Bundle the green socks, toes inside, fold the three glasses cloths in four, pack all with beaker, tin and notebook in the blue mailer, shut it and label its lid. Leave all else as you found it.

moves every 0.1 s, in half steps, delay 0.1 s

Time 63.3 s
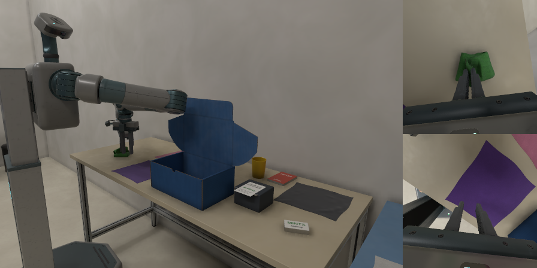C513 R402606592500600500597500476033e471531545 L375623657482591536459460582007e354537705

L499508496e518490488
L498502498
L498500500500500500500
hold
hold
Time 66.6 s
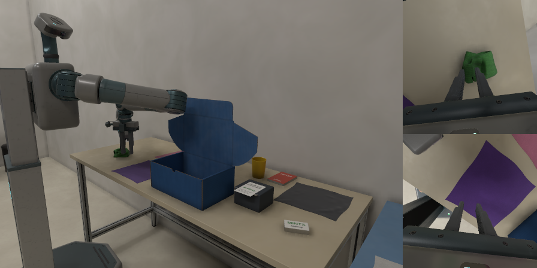C513 R402606592500600500597500476033e471531545 L377617651482591538461458582029e362529700

L515462478482530501500
L515470480480532501500
L515476482480532501500
L513478482480534501503
L515480482480534501500
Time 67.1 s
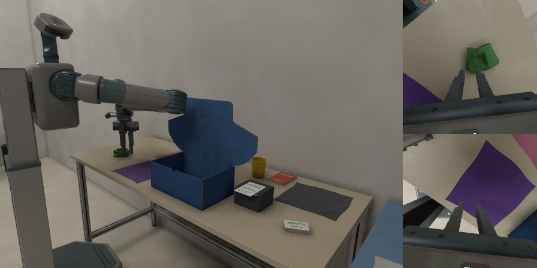C513 R402606592500600500597500476033e471531545 L381610646489595528482470594029e359523703

L515480482480534501503
L512482484480532501500
L510482485482528499500
L508484487486522500500
L503488490490516501500
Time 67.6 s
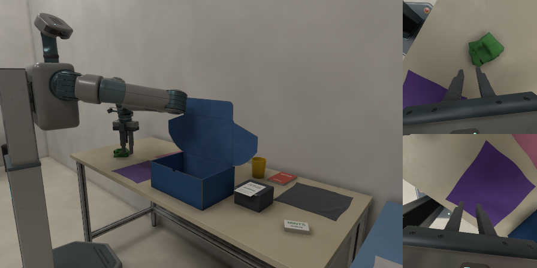C513 R402606592500600500597500476033e471531545 L385606642494599516506484599034e355520707

hold
L500496498498504500500
hold
hold
hold
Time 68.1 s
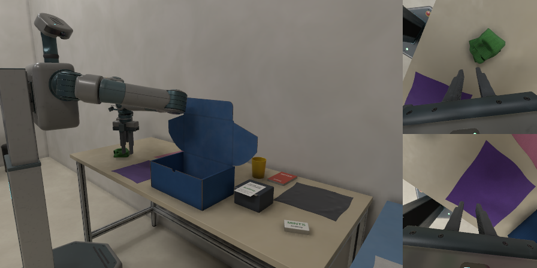C513 R402606592500600500597500476033e471531545 L385605641494599513511488599034e354520707

Re501482504
Re504454513
Re505432521
Re502424527
R496498499e500420530
Re495420532
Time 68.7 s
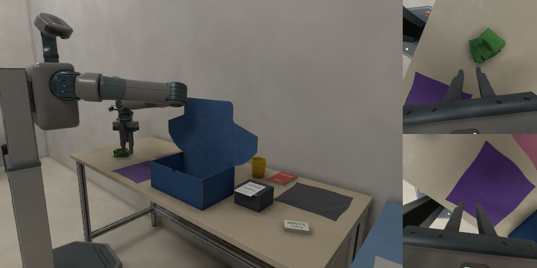C513 R402606592500600500597500476033e472518550 L385605641494599513511488599034e354520707

Re493420531
Re489418535
Re488434531
hold
R498498500
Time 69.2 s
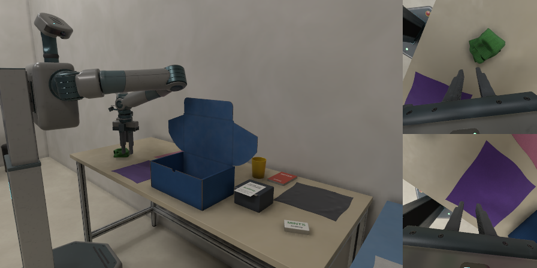C513 R402606592500600500597500476033e469503557 L385605642494599513511488599034e354520707

hold
hold
hold
R507500495500494500500 L501500492498504500500
R520502491500486500500 L506502485496510499500
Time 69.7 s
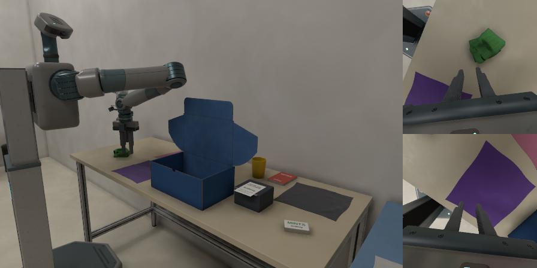C513 R402606592500600500597500477033e469502557 L385605641494599513511488599034e354520707

R539504483500476500500 L514504472494516499500
R554504477500468500500e517490424 L520504462492522497500
R565506471502464500500e516502403 L522506457490526497500
R569506472502462500503e515514393 L523506455490528497500
R567506471500460500500e513520395 L523506455490528497500
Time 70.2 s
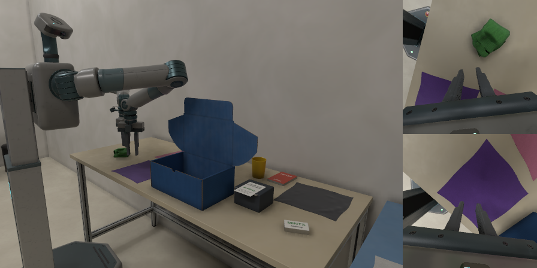C513 R413607588500600500600500498034e473502539 L389606635497600508526493596034e358522704

R565506473500460500500e506530400 L523506455490528497503
R560508474500460498500e502522415 L522508457490528497500
R556510476500460498500e499522425 L520510458490528499500
R550512479500460498500e497524437 L520514462492524499500
R543516482500460500500 L517518464494522499500
